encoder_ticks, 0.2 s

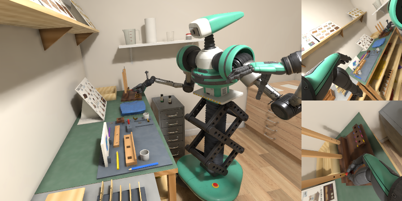R joints -17 18 52 109 18 -48 131, 340 -691 857, 93 -29 -21, -36 -70 -62, 0, tips 15 39 123, 24 52 125, 6 58 127, -10 42 56, -21 39 53. L joints -4 49 69 109 122 -107 -40, 290 432 1110, 28 -40 -87, -49 72 -49, 96, tips 15 12 123, 21 -106 124, 4 -106 125, -13 -107 122, -28 -104 102. Torso joints 230. Base. Camera 865 849 1315, -39 -86 -34, -90 44 -8
1859,2258,2642,3283,2255,1499,3543,0,15,39,123,24,52,125,6,58,127,-10,42,56,-21,39,53,2004,2610,2832,3291,3441,833,1596,96,15,12,123,21,-106,124,4,-106,125,-13,-107,122,-28,-104,102,230,0,0,2048

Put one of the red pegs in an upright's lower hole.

1881,2265,2632,3284,2219,1454,3561,0,17,56,117,22,44,122,6,49,123,-11,43,56,-20,39,54,2004,2610,2832,3290,3441,833,1596,96,15,12,123,21,-106,124,4,-106,125,-13,-107,122,-28,-104,102,230,0,0,2048
